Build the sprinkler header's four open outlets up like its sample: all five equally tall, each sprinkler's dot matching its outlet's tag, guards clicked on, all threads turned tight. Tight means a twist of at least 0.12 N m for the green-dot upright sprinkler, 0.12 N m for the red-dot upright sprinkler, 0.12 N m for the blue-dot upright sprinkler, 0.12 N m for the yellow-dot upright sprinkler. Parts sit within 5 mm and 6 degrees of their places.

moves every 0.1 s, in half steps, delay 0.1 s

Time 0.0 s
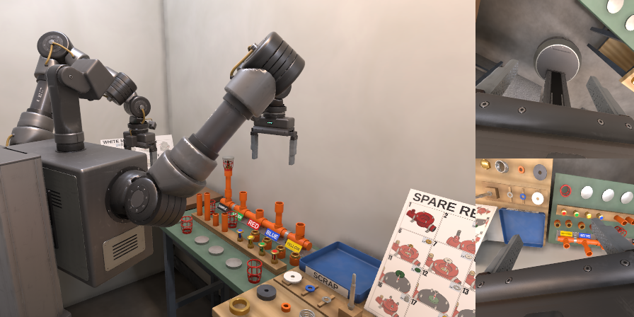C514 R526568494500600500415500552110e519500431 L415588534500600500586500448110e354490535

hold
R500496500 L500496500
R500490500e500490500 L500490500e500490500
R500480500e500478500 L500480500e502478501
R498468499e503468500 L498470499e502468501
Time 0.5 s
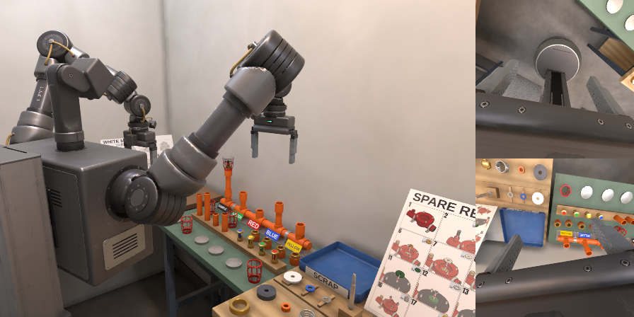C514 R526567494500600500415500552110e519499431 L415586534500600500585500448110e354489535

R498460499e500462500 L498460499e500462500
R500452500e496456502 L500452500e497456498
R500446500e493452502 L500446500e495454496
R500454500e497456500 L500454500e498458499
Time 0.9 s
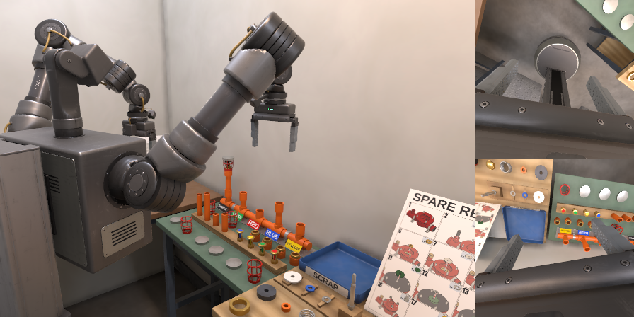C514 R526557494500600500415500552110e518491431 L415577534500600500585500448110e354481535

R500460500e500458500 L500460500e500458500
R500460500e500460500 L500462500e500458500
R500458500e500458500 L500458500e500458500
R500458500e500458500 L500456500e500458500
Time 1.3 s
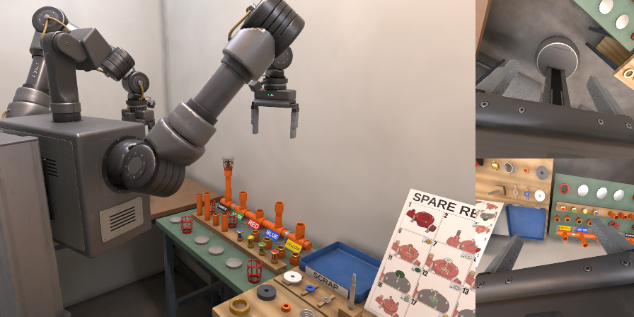C514 R526548494500600500415500552110e518482432 L415567534500600500585500448110e354471535

R498460499e501460498 L498460499e500460500
R498458499e500460500 L498460499e500460500
R500460500e500460500 L500460500e500460500
R500460500e500458500 L500458500e500460500
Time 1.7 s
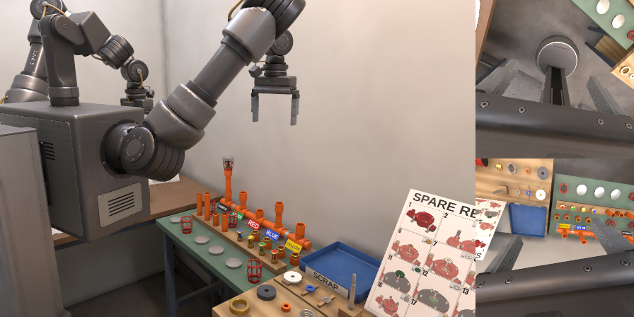C514 R526539494500600500415500552110e518473431 L415558534500600500585500448110e354462535

R500462500e502460501 L500462500e502460501
R500460500e502460501 L500460500e502460501
R500460500e500460500 L499460502e500460500
R500460500e500460500 L500460500e500460500
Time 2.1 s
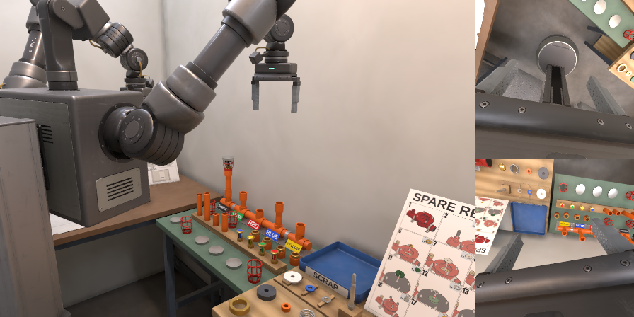C514 R526530494500600500415500552110e518464432 L415549534500600500585500448110e354454535

R500458500e500460500 L500460500e500460500
R500458500e500460500 L498460499e500460500
R498462499e500460500 L498462499e500460500
R498462499e500460500 L500460500e500460500
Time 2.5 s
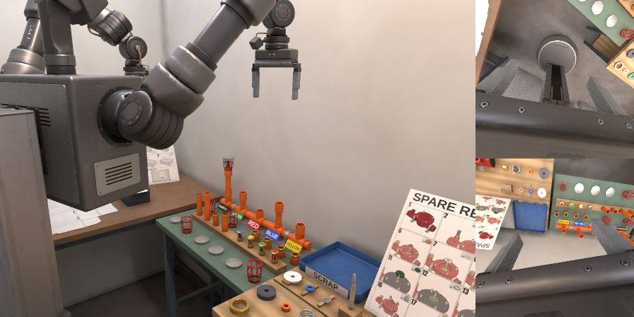C514 R526521494500600500415500552110e518455432 L415541534500600500585500448110e354445535

R500462500e503462500 L500462500e502460501
R500466500e506464499 L500468500e505462504
R500478500e508472499 L500478500e506468505
R500488500e504484501 L500488500e503482502
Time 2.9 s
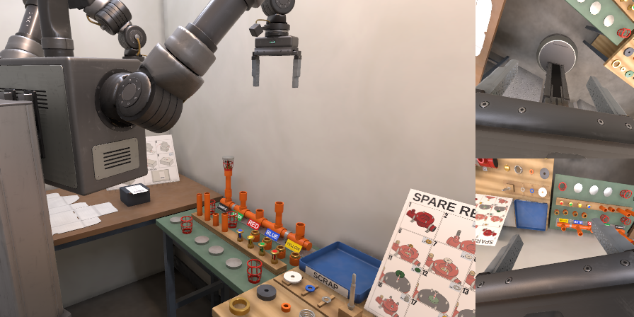C514 R526514494500600500415500552110e518447431 L415533534500600500586500448110e354436535

hold
hold
L500496500
hold
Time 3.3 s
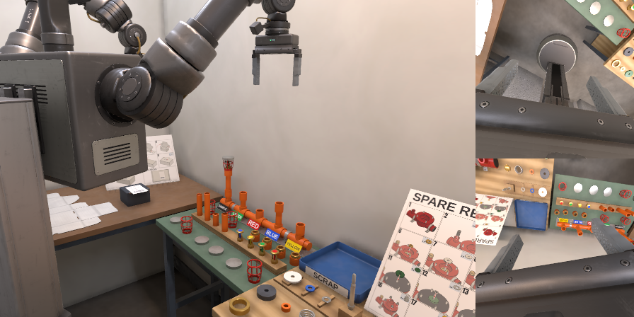C514 R526513494500600500415500552110e519445431 L415532534500600500585500448110e355434535

hold
B500500498
B501500490
B503500479
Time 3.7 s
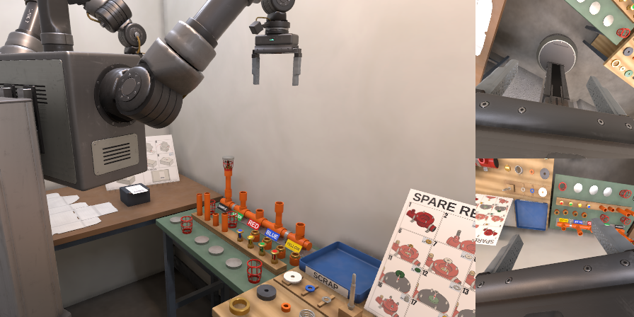C514 R526513493500600500415500552110e519445431 L415532534500600500585500448110e355434535

B505500468
R504500498 B507500459
L506500499 B508500451
R504500498 B509500442
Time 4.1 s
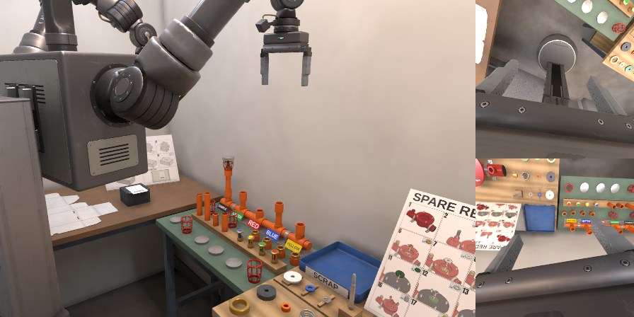C514 R532513481500600500421500561110e519445422 L426532533500600500579500439110e364434540

R502500497 B510499435
B511499429
B512499426
B512499424
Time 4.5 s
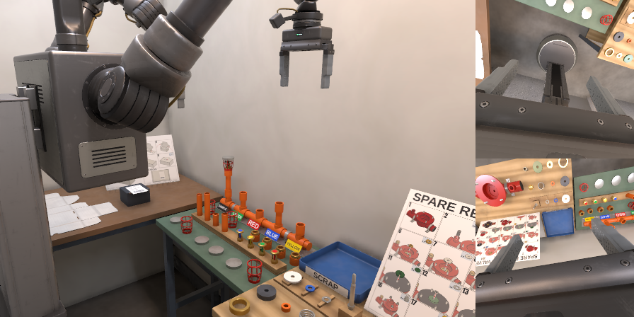C514 R541513455500600500435500576110e515445401 L447532528500600500565500424110e387434547

L501500498 B512499421
B512499420
B512499422
L498498499 B512499425
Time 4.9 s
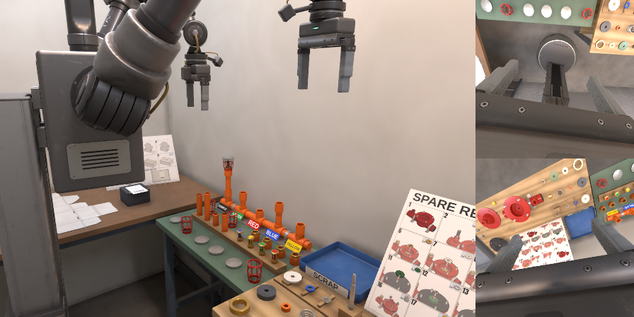C514 R543513424500600500455500589110e506445377 L470532517500600500546500411110e416434549

B511499430
B511499435
B509499443
B508500450
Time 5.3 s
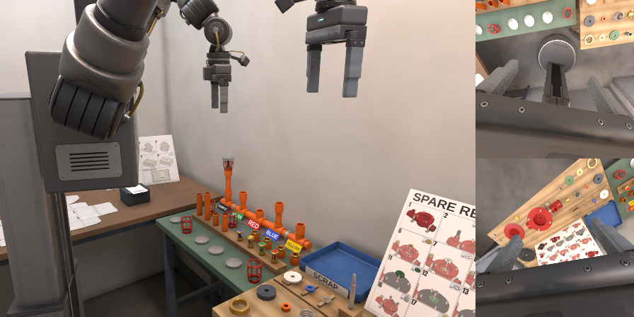C514 R540513396500600500474500597110e493445358 L488532502500600500526500403110e442434546

B506500459
R498498503 B505500468
L498500503 B503500478
B502500489
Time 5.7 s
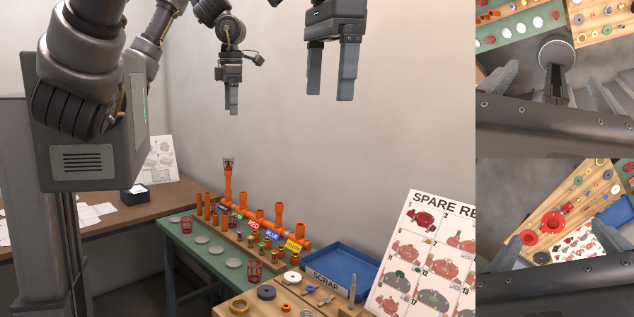C514 R535513382500600500485500599110e483445348 L495532493500600500515500401110e456434541

R499500504
L498500503
hold
hold
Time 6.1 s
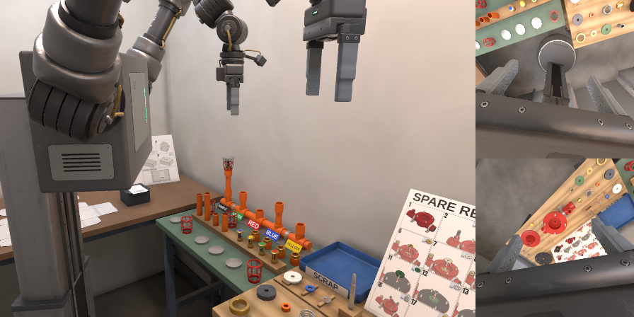C514 R535513381500600500487500599110e481445347 L496532493500600500514500401110e459434540

hold
L500500500
L500508510500496500500e511510516
L499518522500490500495e524524535
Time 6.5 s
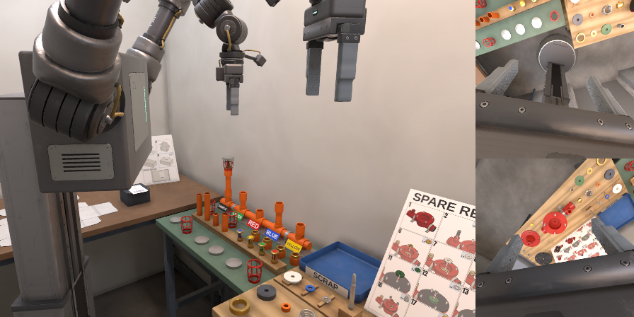C514 R535513381500600500486500599110e481445347 L496532493500600500514500401110e459434541

L498532543500482500500e534538558
L498548563500476500489e526542565
L498560579500470500500e520544567
L496566585500466500495e521556578
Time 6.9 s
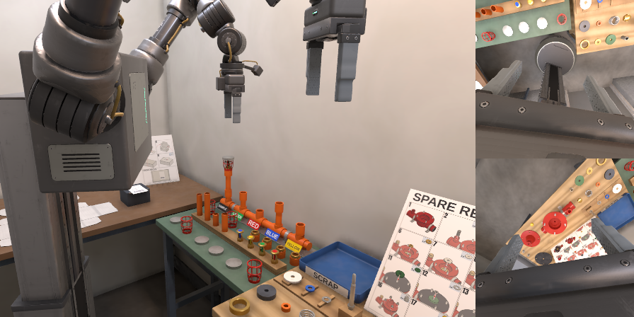C514 R535513381500600500486500599110e481445347 L496541503500600500528500404099e464441551

L494566585500464500500e517560580
L491568586500464500495e510568583
L488568586501464498500e507582588
L488570586503464500494e501586586
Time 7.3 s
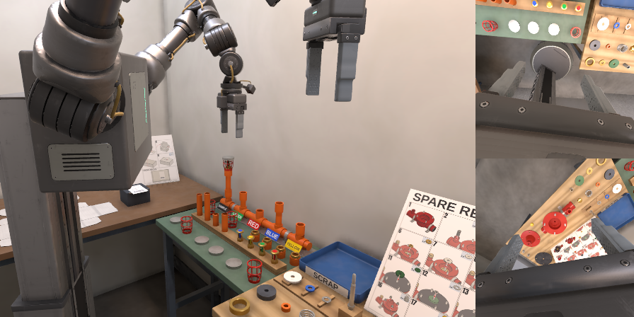C514 R535513381500600500486500599110e482445347 L494556522500600499553500415089e468454569

L486570585502464501500e490590583
L485570584500464500495e477584578
L483570582501464498500
L479570582501464498495
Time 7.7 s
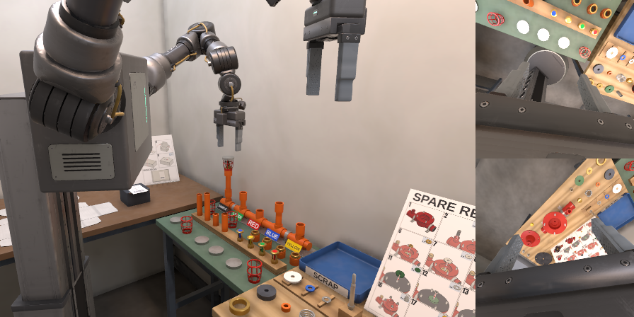C514 R535513381500600500487500599110e481445347 L491571540500600499574500433078e465474587

L477568580501466498500e450584563
L477568580502466501494e446586559
L474572581502464501500e441574548
L473572580501464498495
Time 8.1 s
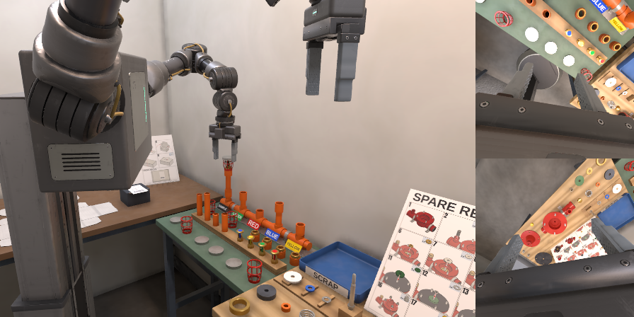C514 R535513381500600500487500599110e481445347 L486586558499600500589501455067e455491601

L471570578501464498500e426572539
L468570576501464498495e427572530
L465572576501464498500e424566525
L465572576500464500495e428560519
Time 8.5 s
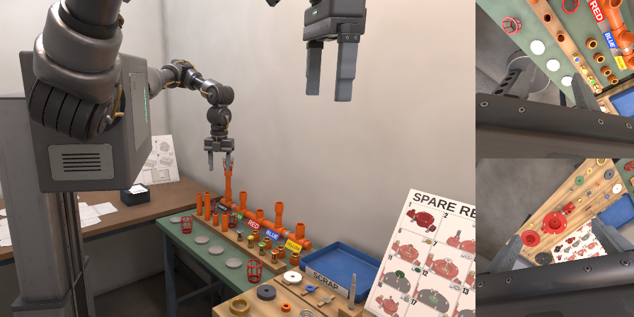C514 R535513381500600500487500599110e481445347 L480602575500600500598500481057e440507609

L464570575500464500500e433550512
L462570574501464498495e440538507
Re498500503 L463568570501466498500e449530504
L462566567501468498497
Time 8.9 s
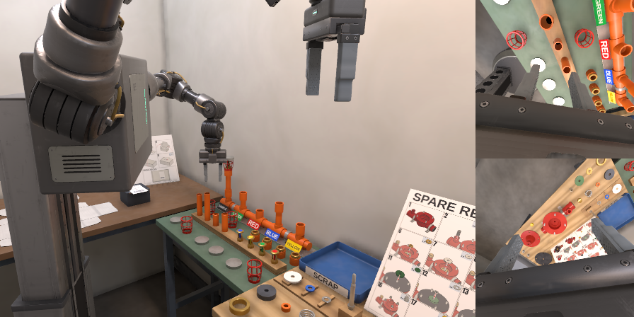C514 R535513381500600500486500599110e481445348 L472618591500600500600500508047e425517612

L465554556501472498500
L474542545500478500500
L484528528500486500500
L491518516502492501500
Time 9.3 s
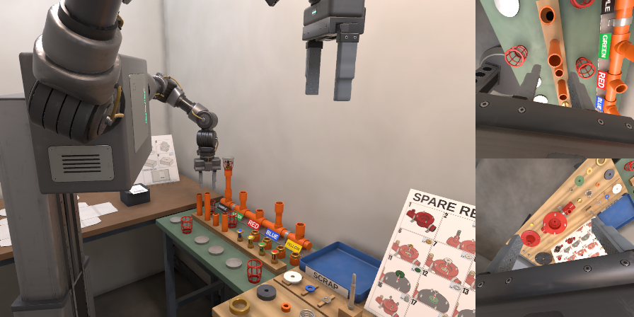C514 R534513381500600500487500599110e481445348 L465629603500600500596500526044e419521613

L495508506
L499502502500498500500
hold
hold
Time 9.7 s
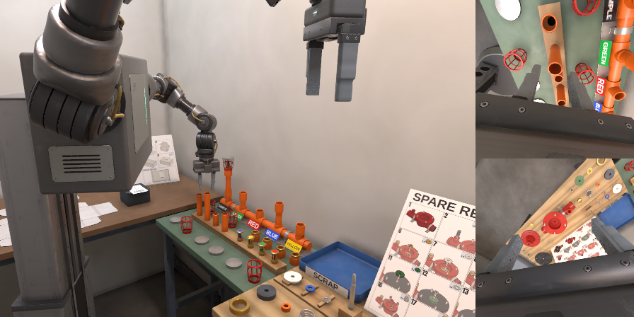C514 R535513381500600500486500599110e481445348 L464631604500600500596500529044e418522612

hold
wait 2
L501498498
hold
hold
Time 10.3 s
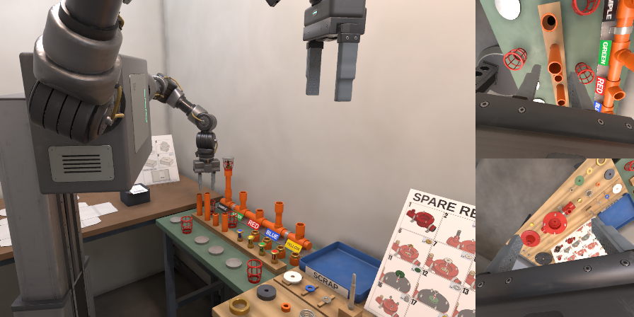C514 R535513381500600500487500599110e481445348 L465631604500600500596500529044e418521612

hold
L500508500
L500518500
L500534500501500498500
L500546500
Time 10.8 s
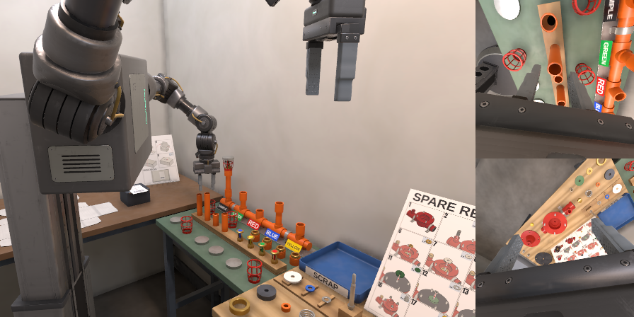C514 R535513381500600500486500599110e481445348 L465632604500600500596500529044e420522612

L499548502e522518497
L500542500e518522496
L498530499e512516497
L500516500e511506498
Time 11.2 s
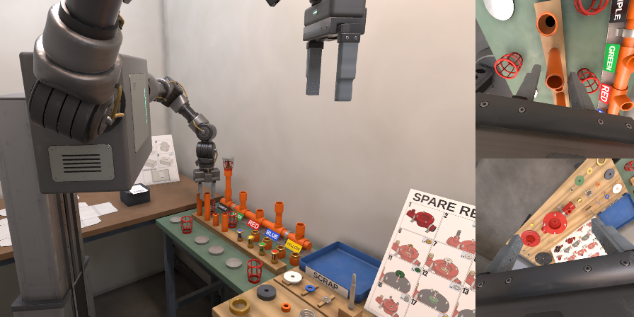C514 R535513381500600500487500599110e481445347 L464642604500600500596500529044e425526612

L500506500
hold
hold
L500500500500500500460
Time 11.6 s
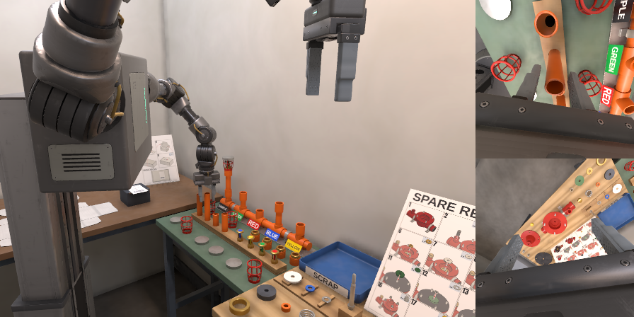C514 R535513381500600500487500599110e481445347 L464644604500600501596500529044e426526612

L500500500500500500460
L500500500500500500460
L500500500500500500460
L500500500500500500472
hold
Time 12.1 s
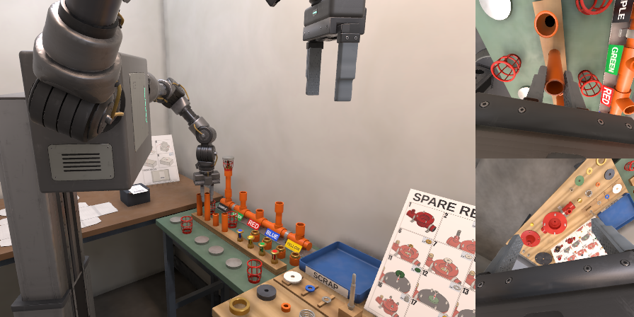C514 R535513381500600500487500599110e481445347 L464645604500600500596500529026e426526612

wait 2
L500490500
L500478500
L500468500
L504464498
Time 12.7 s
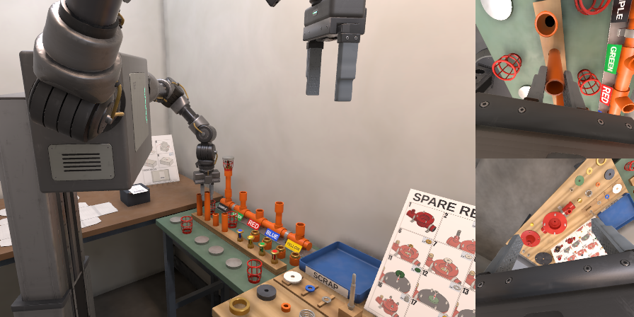C514 R535513381500600500486500599110e481445347 L465642604500600500596500529025e425526612

L520466497500502500500
L540466497
L560462497499502502500
L578454496500504500500
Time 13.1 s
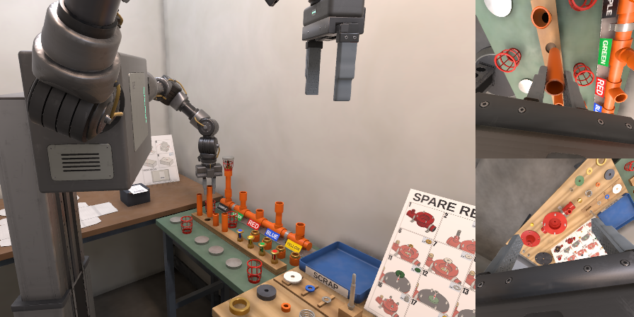C514 R534513381500600500487500599110e481445347 L469635604501600500596499528025e424523612

L586450495500504500500
L589448494500504500500
L588448493500504500500
L588448493500506500500e572476484
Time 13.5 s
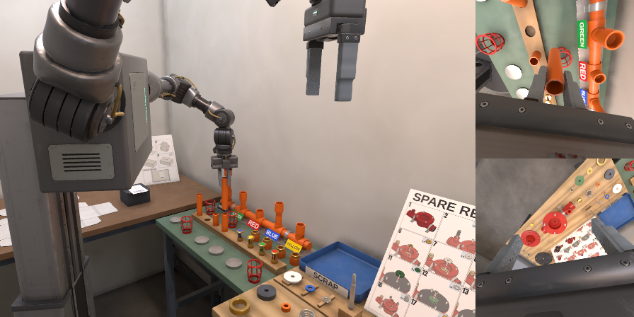C514 R535513381500600500487500599110e481445347 L486624603500600500597500526025e436522611

L588450496
L588452496502504501500
L584456495502504501500
L581458496501504498500
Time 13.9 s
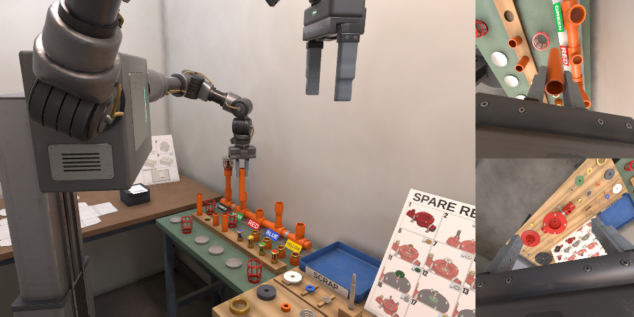C514 R535513381500600500486500599110e481445347 L506614602500600500597500522025e451517606

L566468495
L552478497500504500500
L537490498
L520500500
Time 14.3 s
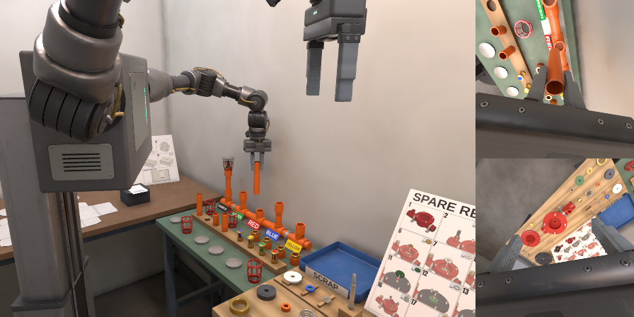C514 R535513381500600500486500599110e481445347 L521606601500600500598500520025e464514600

L507504500
hold
hold
hold
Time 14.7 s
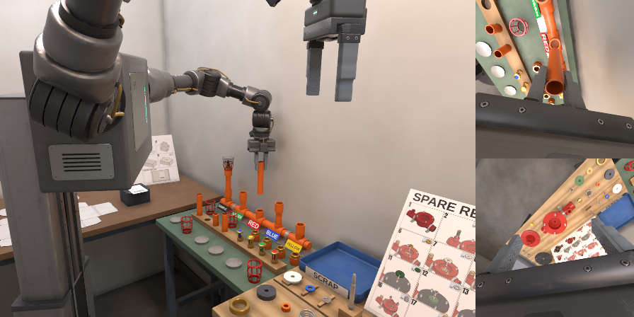C514 R535513381500600500486500599110e481445347 L523607601500600500598500519025e467514598

hold
hold
L500510500
L500524500
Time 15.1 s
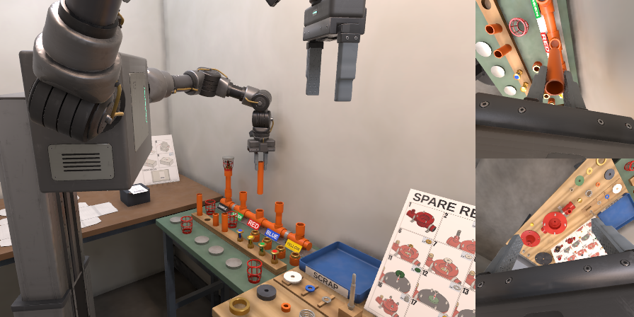C514 R535513381500600500487500599110e481445347 L523607601500600500598500519025e467514599

L502544501
L502560501
L502564501
L500560500
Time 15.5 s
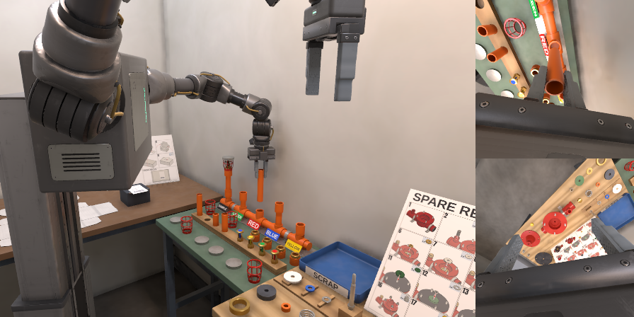C514 R535513381500600500487500599110e481445347 L524617601500600500598500519025e469519597

L500548500
L500538500
L500534500
L497532500
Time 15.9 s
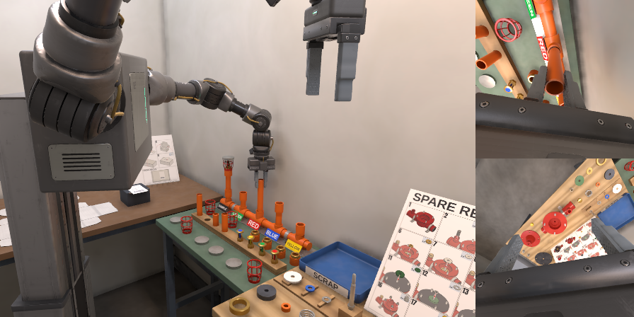C514 R535513381500600500486500599110e481445347 L524628601500600500598500519025e471526595

L500524500
L500516500
L501508498
hold
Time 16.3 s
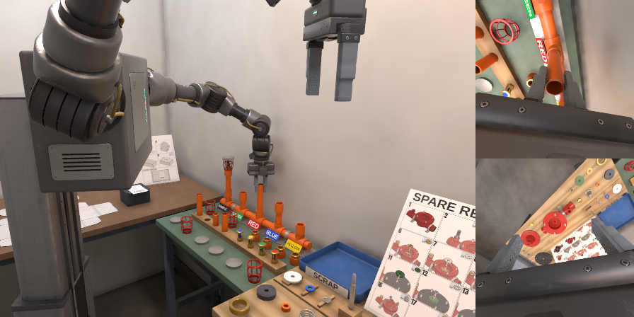C514 R535513381500600500486500599110e481445347 L524632601500600500598500519025e472529594

hold
hold
L500502500500500500514
hold
hold
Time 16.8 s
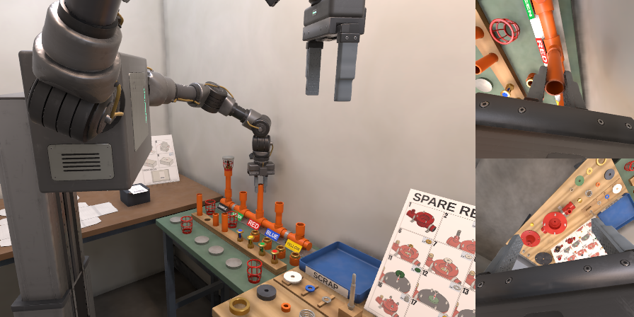C514 R535513381500600500486500599110e481445347 L524632601500600500598500519028e472529594

hold
hold
L498488499
L500476500
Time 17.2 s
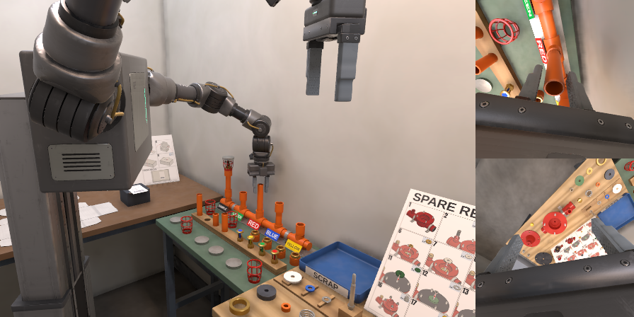C514 R535513381500600500487500599110e481445347 L524633601500600500598500519039e472529594

L500454500
L497438500
L486434502500498500500
L471442506500494500500
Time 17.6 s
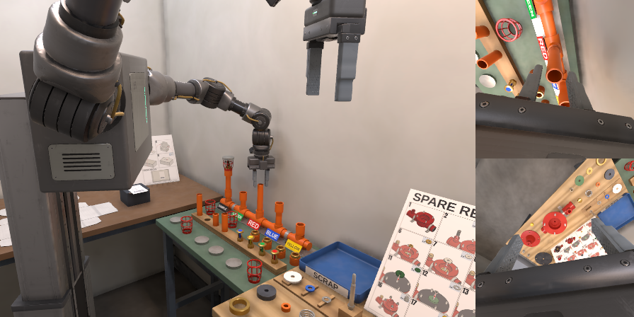C514 R535513381500600500487500599110e481445347 L524624601500600501598500519039e470524596

L445464514500492500500
L420486520499492502500
L406506522497492500500
L402518524498492499503
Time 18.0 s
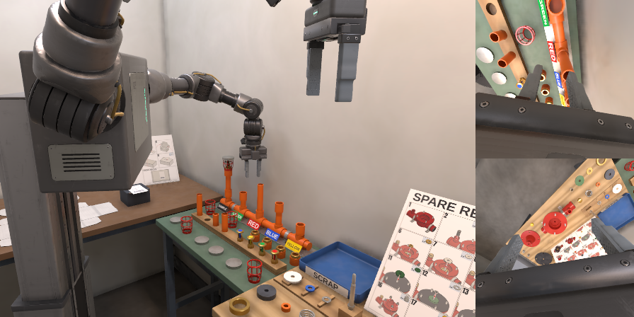C514 R535513381500600500486500599110e481445347 L512615604500600501597500524039e458519603

L403526522500490500500
L404530521500490500500
L404532521500490500500
L406532522499490502500
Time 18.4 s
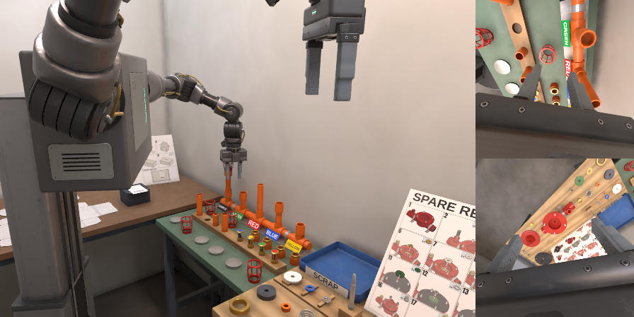C514 R535513381500600500486500599110e481445347 L491620609501600500595499531042e438521610

L406534522499490502500
L406536522500492500500
L412536521500492500500
L418534519500492500500
